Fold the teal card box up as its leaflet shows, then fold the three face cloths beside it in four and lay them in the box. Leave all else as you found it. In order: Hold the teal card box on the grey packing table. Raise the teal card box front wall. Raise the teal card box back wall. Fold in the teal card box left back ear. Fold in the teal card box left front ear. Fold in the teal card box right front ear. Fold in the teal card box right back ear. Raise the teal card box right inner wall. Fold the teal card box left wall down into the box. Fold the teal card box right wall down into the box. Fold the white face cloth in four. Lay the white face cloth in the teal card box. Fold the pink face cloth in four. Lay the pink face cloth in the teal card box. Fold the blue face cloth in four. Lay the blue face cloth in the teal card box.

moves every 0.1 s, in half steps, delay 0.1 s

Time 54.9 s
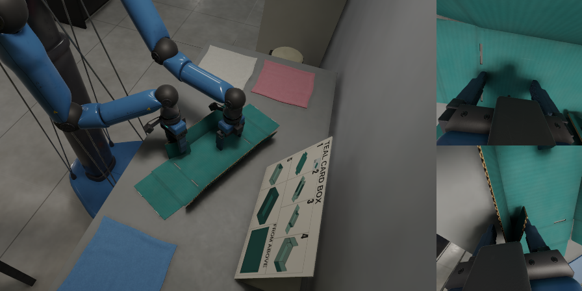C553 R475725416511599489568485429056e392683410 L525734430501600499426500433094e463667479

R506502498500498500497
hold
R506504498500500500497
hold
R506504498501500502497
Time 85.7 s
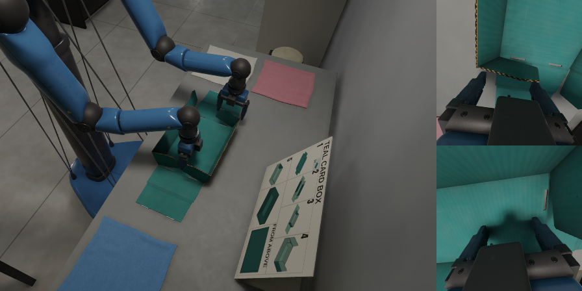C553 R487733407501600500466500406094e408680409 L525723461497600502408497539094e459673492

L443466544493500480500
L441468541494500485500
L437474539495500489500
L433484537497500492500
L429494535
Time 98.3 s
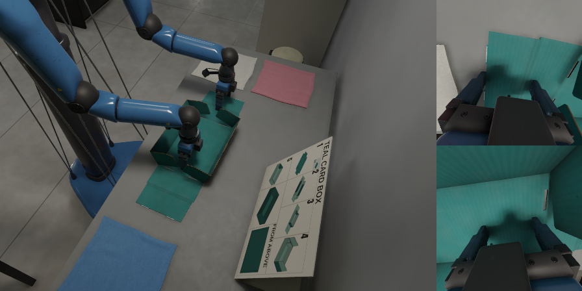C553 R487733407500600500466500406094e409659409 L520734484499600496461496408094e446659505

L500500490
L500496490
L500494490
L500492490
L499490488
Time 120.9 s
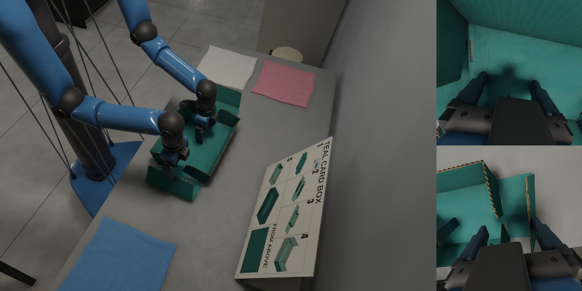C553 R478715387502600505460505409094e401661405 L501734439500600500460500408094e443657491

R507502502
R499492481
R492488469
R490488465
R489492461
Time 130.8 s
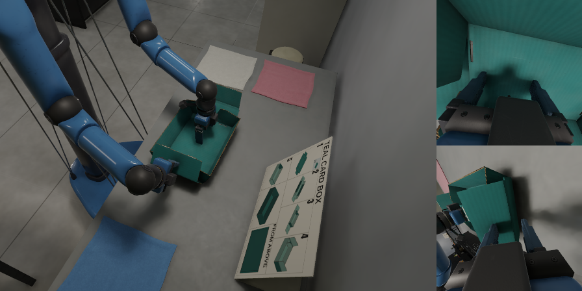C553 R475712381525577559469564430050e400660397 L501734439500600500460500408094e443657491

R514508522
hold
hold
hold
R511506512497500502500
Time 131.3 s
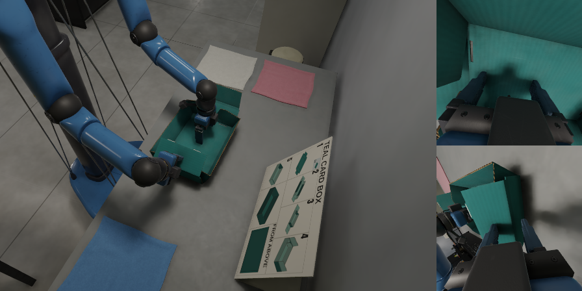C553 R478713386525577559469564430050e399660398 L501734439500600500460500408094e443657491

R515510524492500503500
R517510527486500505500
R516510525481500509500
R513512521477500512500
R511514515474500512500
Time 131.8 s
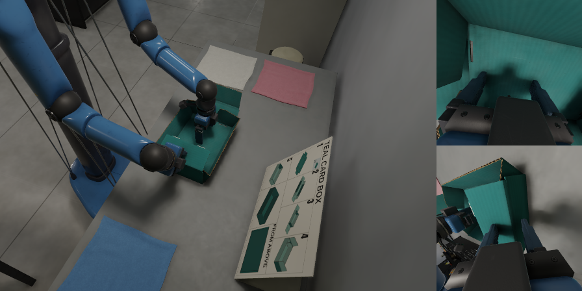C553 R480714393522584550466554423051e399661401 L501734439500600500460500408094e443657491

R509514509472500513500
R505516504472500513500
R505520504472500513500
R505524504473500515500
R505528504483500510500
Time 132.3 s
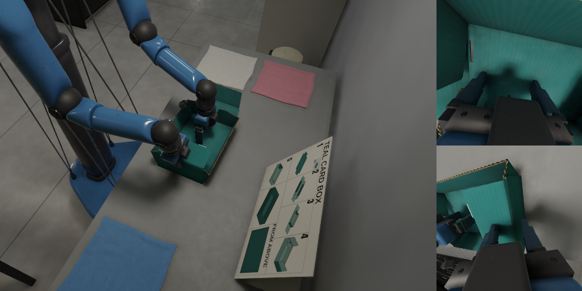C553 R481713394513595528462530413050e399661404 L501734439501600500460500408094e443657491

L497530500
hold
hold
R504528499
R502524496
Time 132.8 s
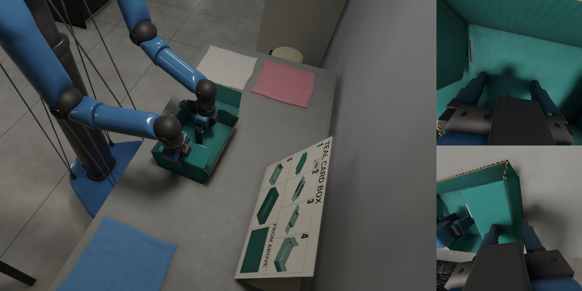C553 R481713394511596524461527412050e400661404 L501734439501600500460500408094e443657491

R501522492 L498532501
R500518490
R500518490 L498530501
hold
hold
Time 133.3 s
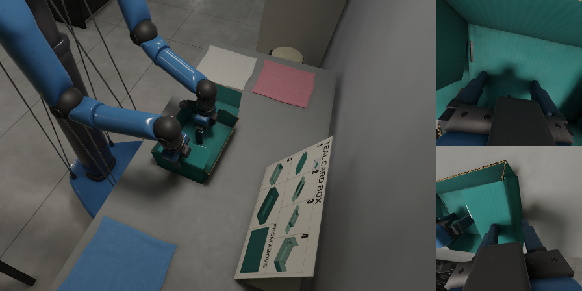C553 R481713394511596524462527412051e400661404 L501734439500600500460500408094e443657491

L500478500
L494452502501502502500
L497434500500516500500
L497432502501530502500
L502436503500536500500
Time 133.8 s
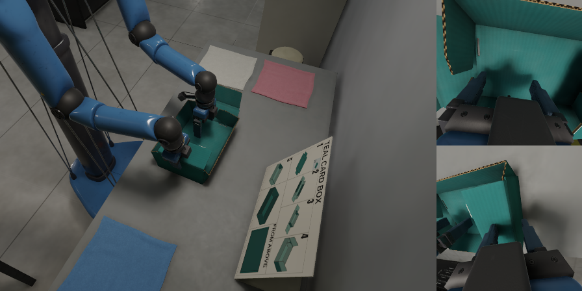C553 R481713393511596525462527412051e400661404 L500723440500600500453500412094e441658493

L506448505500538500500
L508464507501538502500
L509474509501538502500
L508480511500538500500
L507482512500536500500
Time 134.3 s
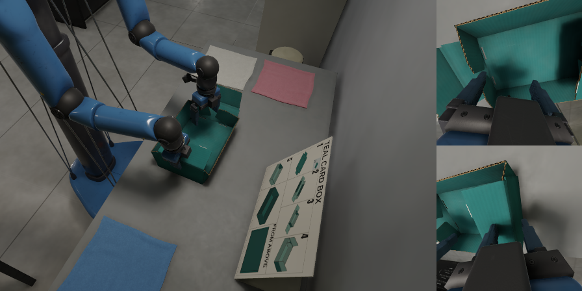C553 R481713393511596525462527412051e400661404 L501711442500600500425500434094e441658494

L507486512503536500500
L509492513503536500500
L512498516500536500500
L510502517500538500500
L510502517500538500500
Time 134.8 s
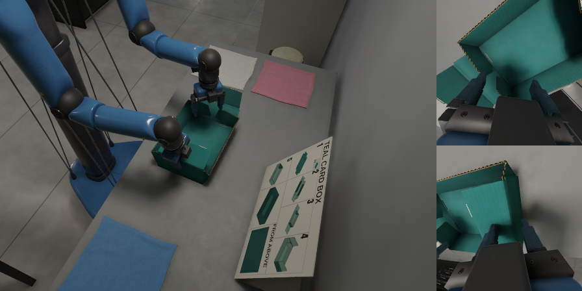C553 R481713393511596525462527412051e400661404 L502708447500600500407500464094e441659495

L511502519500536500500
L510502517500536500500
L510502517500536500500
L510502517503536500500
L510504517503538500500
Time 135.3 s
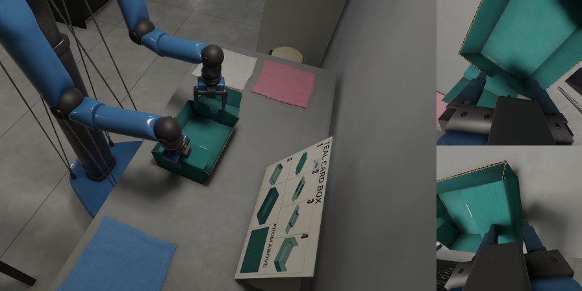C553 R481713393511596524462527412051e400661404 L505708452500600500400500499094e440659497

L510506517500538500500
L510508517500536500500
L509512516500536500500
L509514513500534500500
L506510508500520500500
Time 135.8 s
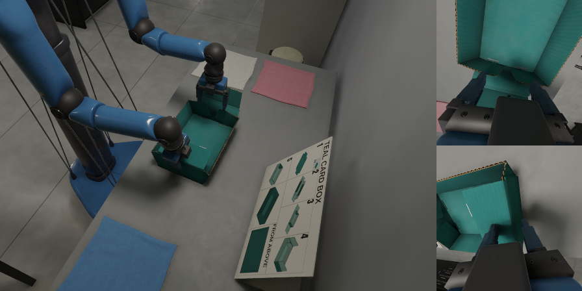C553 R481713393511596524462527412051e400661404 L507710457500600500406500534094e440659499

hold
hold
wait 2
L503502498
L505502496
L505502496
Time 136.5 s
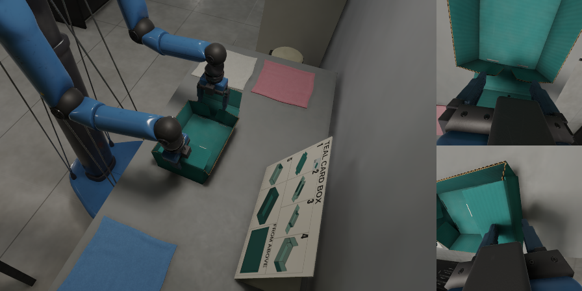C553 R481713393511596524462527411051e400661404 L507710458501600500408500539094e440660499

L503502498
hold
hold
L505506494501502502500
L509510491
L510510493
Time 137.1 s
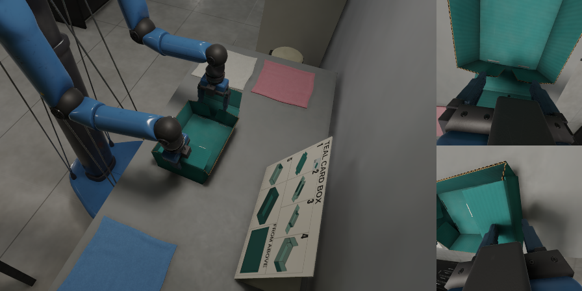C553 R481714393511596524462527411051e400661404 L508711457500600500408500540094e440659499

L506510495500500500493
L503508498
L502506499500500500485
hold
L502504499500500500489
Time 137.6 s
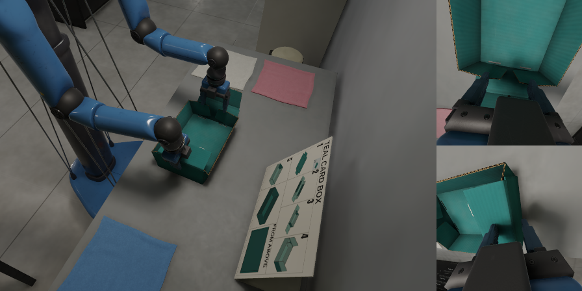C553 R481714393510596524462526411051e400661404 L509713457500600500408500540079e441659498

L502504499
L502506499500500500493
hold
L502508499501500502492
hold
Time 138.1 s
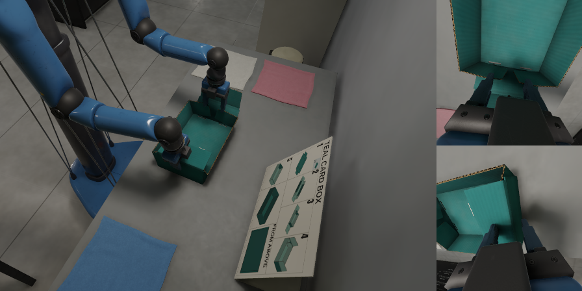C553 R481714393510597524461526411051e400661404 L509714457500600500408500540056e441659498

L502508499501500502495
L502510499
L500510500500500500497
L500512500
L500512500
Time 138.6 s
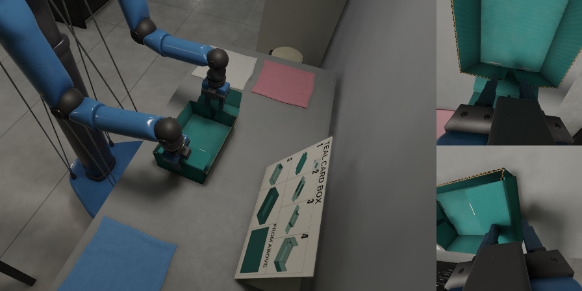C553 R481715393510597523461525411050e399661404 L509714457501600500408501540047e441659498

L500512500
L500514500
L500516500
hold
hold
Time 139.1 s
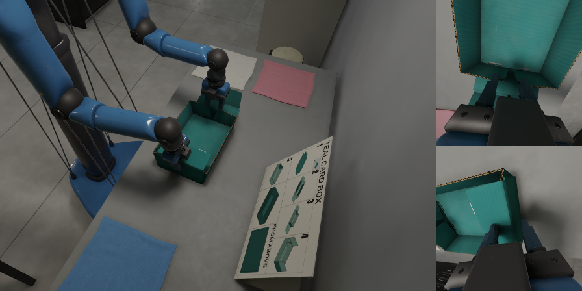C553 R481715393510597523461525411050e400661404 L509714457501600500408501540046e441659498

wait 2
L498516501500500503497
L498518501500500503493
L497520502
L497516502501500502496
L497516502
L498514501501500502497
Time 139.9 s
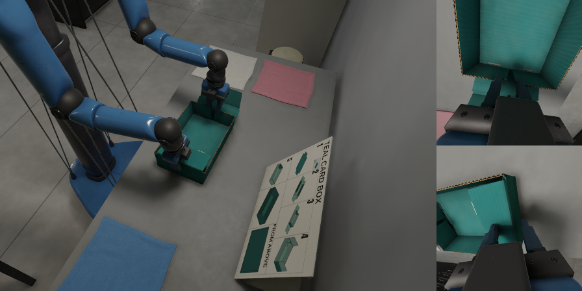C553 R481715392510597523461525411050e399661404 L509716457501600500408501540033e441659498

L498516501
L498514501501500502497
hold
L498512501
L498514501
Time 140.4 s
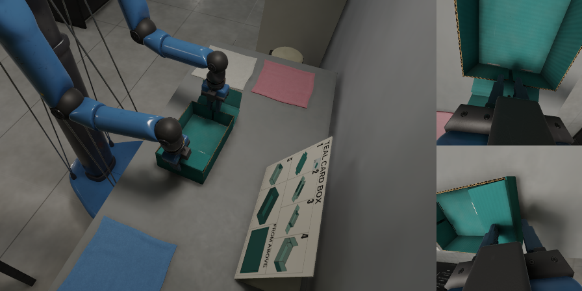C553 R481715392510597523461525411050e399661404 L509717457501600501408500540024e441659498

hold
L498514501
L498514501500500503497
hold
hold
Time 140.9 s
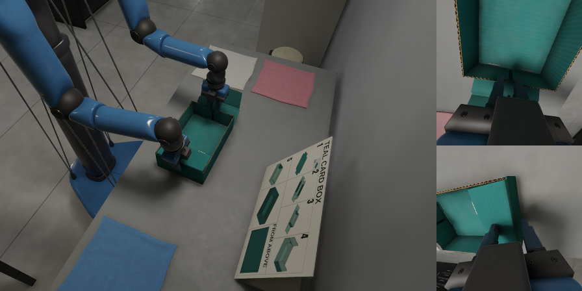C553 R481715393510597523461525411050e399661404 L509717457500600500408500540024e441659498

hold
hold
R504506502492500503500
R505510504488500507500
R506512505485500506500
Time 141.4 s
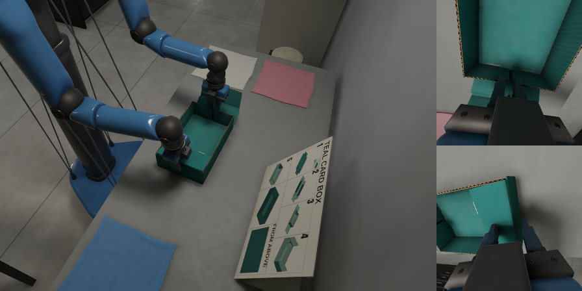C553 R481716393508598519461521410050e400661404 L509717457500600500408500540020e441659498

R506512505485500506500
R506512505485500506500
R504512505485500506500
R504516505486500508500
R502518503488500507500
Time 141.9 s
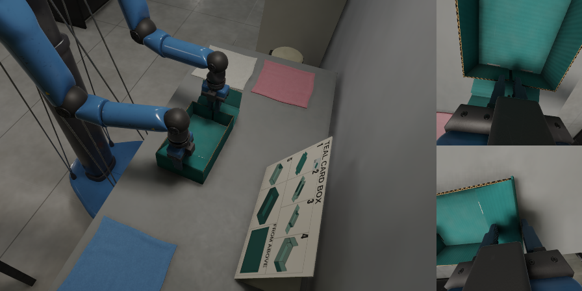C553 R482719394502600505460505409050e403660406 L509717457500600500408500540020e441659498

R501520502491500504500 L497512502501500502500
R501520502
R503522500498500501500
R501524502
R501516502500500500497
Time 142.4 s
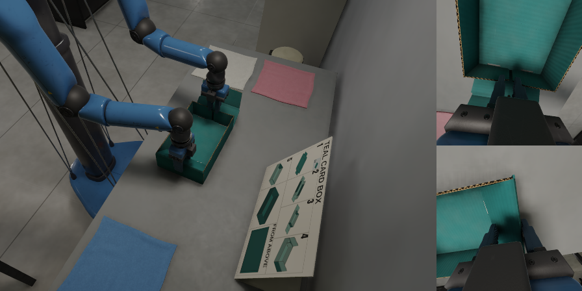C553 R482723394500600500460500408051e403660406 L509717457501600500408501540020e441659498

R501508502500500500508
hold
R502504503500500500510
hold
R503500500501500502491
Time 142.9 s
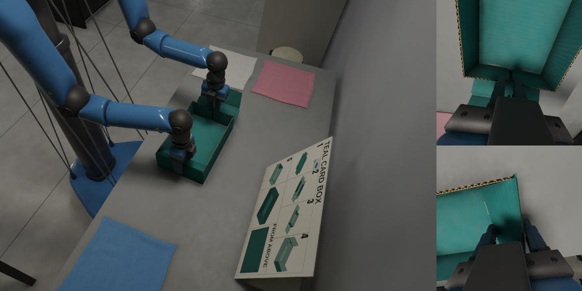C553 R482724395500600500460500408059e403660406 L509717457501600500408501540020e441659498

hold
hold
hold
hold
R503500500499500498497
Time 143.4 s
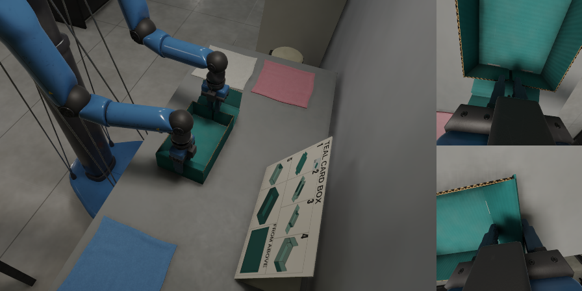C553 R482724395499600501460501408051e404660406 L509717457501600500408501540020e441659498

R503502500497500500490
R502504499498500501500
R502506499500500500494
R500510497
R500510497500500500493
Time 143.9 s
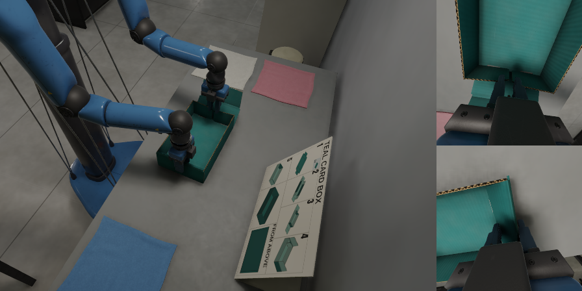C553 R482725394500600500460500408037e403660406 L509717457501600500408501540021e441659498

R499510496501500502496
R499510496501500502494
R498510494498500501500
R497510492498500501492
R496510491
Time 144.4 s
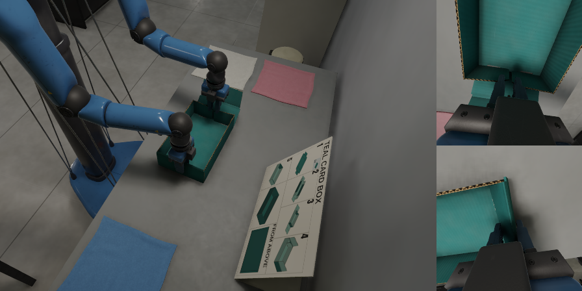C553 R482726393500600501460501408029e403660406 L509717457501600500408501540021e441659499

R497510492498500501492
R497508492
hold
R502500499500500500500 L502500499500500500500
hold
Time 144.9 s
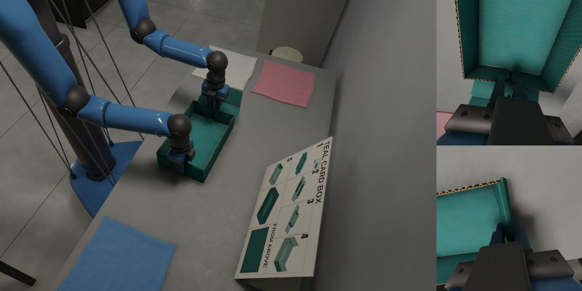C553 R481726393501600502460502408023e403660406 L509717457501600500408501540021e441659499

R502500499498500501509
R500502500498500501490
hold
R497500500498500501506
R498500497497500502500 L500504500
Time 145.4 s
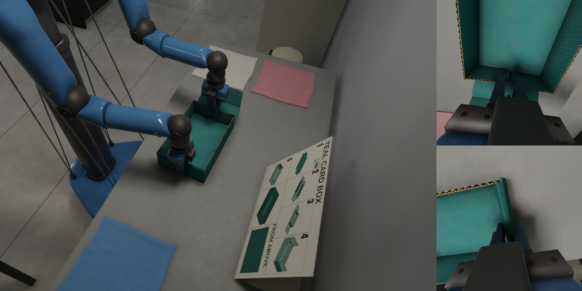C553 R482726393501600503460503408020e403660406 L509717457501600500408501540021e441659498

R496502495492500503497 L500506500
R496502495 L500508500
R495502496497500502490 L500510500
R495502494498500501490
R497502492498500501490
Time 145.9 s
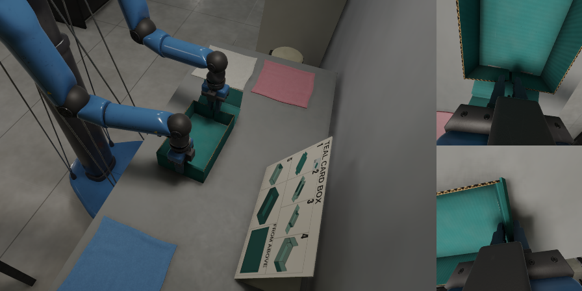C553 R481726392500600500460500408018e403660406 L510717457502600500408502540020e441659499

R497502492497500502491
hold
R498502494497498502500
hold
R498502497
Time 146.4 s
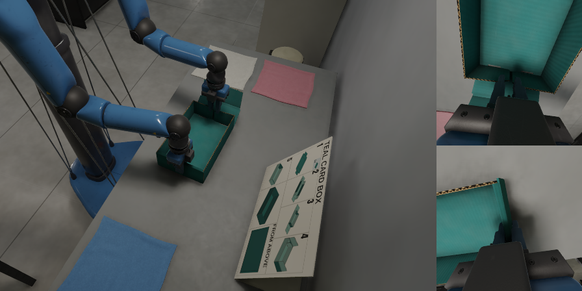C553 R481726391501600501460501408014e402660406 L510717456502600500408502540021e441659499

hold
hold
hold
hold
hold
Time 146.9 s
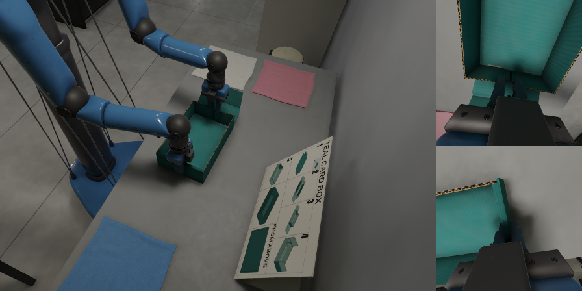C553 R481726391500600500460500408014e402660406 L510717456502600500408502540021e441659499

hold
hold
R498500497
hold
hold
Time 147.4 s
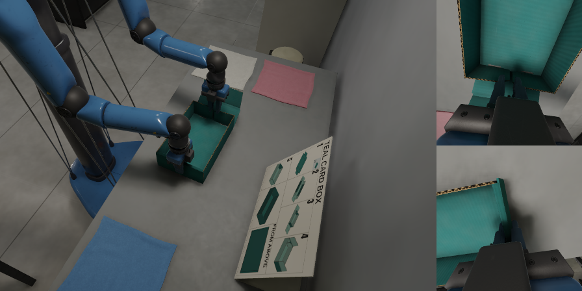C553 R480726391500600500460500408013e402661406 L510717456502600500408502540021e441659499

R499500496
hold
hold
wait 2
R502500499500500500500
hold
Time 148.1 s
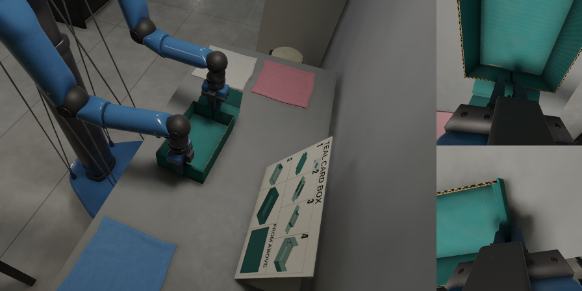C553 R480726391500600500460500408013e402661406 L510717456502600500408502540021e441659499

hold
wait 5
R500500500500500500510
R500500500500500500507
R500502500498498501500
hold
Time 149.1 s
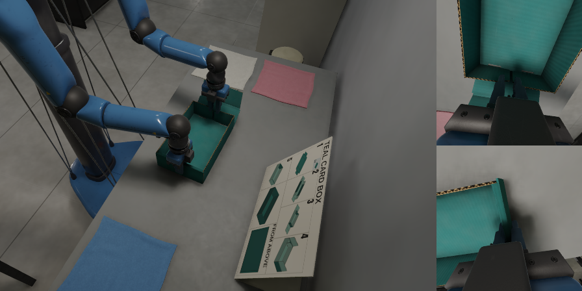C553 R480726391500600500460500409016e402661406 L510717456502600500408502540021e441659499

hold
hold
R500504500
R500510500
R500516500
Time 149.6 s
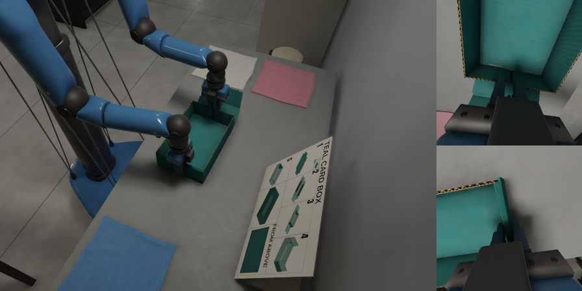C553 R480727391500600499460499408021e402660406 L510717456502600500408502540021e441659498

R500518500
R502518499
R502518499
R502518499
hold
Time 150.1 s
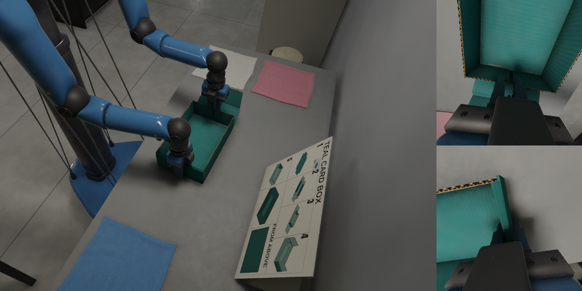C553 R480731391499600499460499408021e403660406 L510717456502600500408502540021e441659498

R500506497500500500479
hold
R499502496
R498500494
R500500493
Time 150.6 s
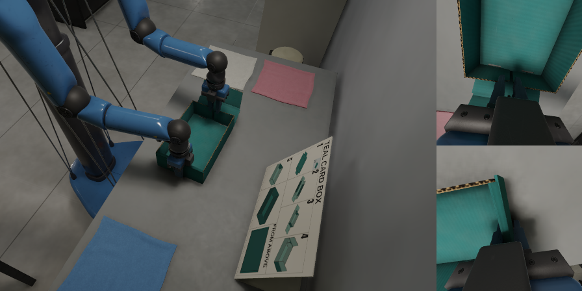C553 R480732391500600500460500408017e403660406 L510717456502600500408502540021e441659498

hold
R499500496
hold
hold
hold
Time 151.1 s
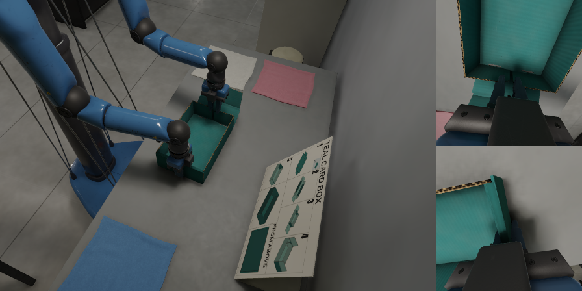C553 R480732391500600500460500408013e403660406 L510717456502600499408502540021e441659498

hold
hold
hold
R499500498500498500506
hold
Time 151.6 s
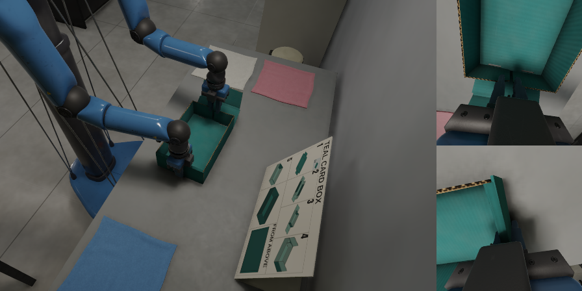C553 R480732390500600499460499408013e403660406 L510717456502600499408502540021e441659498

R502502499
R502504499
R502504499
R502506499
R502508499
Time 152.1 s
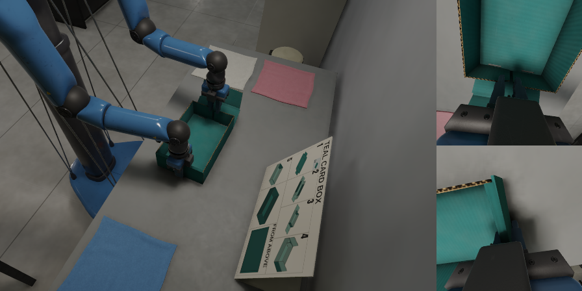C553 R480732390500600500460500408013e403660406 L510717456502600499408502540021e441659498

R502510499
R502512499
R502514499
R502516499
R502518499
R500520500
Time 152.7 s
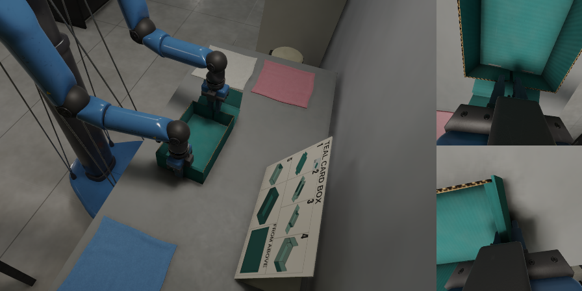C553 R480732390500600500460500408013e403660406 L510717456503600499408503540021e441659498

R500520500
R500520500500500503506
hold
hold
hold
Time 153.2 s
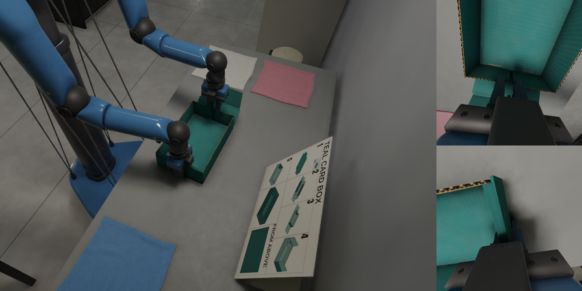C553 R480733390500600499460499408013e403660406 L510717456502600499408503540021e441659498

hold
R500514500
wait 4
R500510500501500502490
R500506500501500502510
R500502500501498502508
